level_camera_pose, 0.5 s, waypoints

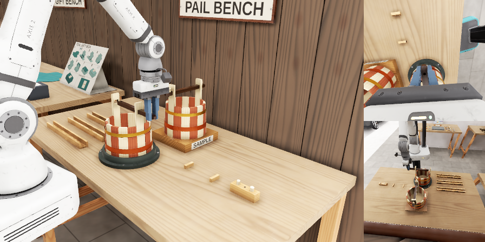R -93 350 990, 0 100 0, -74 0 -67, 15. Base. Camera 547, 0 35 94, 100 -1 0
R477588498500600500426500433015 B500500500

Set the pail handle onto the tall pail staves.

R470588504500600500427500432000
